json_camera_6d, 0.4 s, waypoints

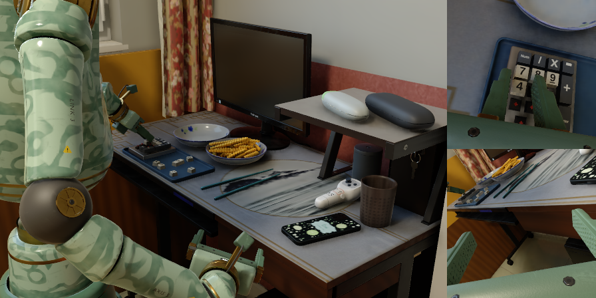R 11 189 1018, 14 -25 96, 95 30 -5, 110. L -239 -40 1636, 54 54 65, 61 28 -74, 25. Base. Camera 579, -1 -94 -35
{"right": {"position": [0.011, 0.189, 1.018], "rotation": [0.277, -0.919, -0.280, 0.951, 0.303, -0.055], "gripper": 0.110}, "left": {"position": [-0.239, -0.040, 1.636], "rotation": [0.577, -0.798, 0.176, 0.609, 0.276, -0.744], "gripper": 0.025}, "base": [0.000, 0.000, 0.000]}

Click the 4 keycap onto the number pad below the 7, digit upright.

{"right": {"position": [0.011, 0.189, 1.018], "rotation": [0.276, -0.919, -0.281, 0.951, 0.303, -0.055], "gripper": 0.110}, "left": {"position": [-0.239, -0.043, 1.634], "rotation": [0.577, -0.798, 0.177, 0.610, 0.277, -0.742], "gripper": 0.030}, "base": [0.000, 0.000, 0.000]}
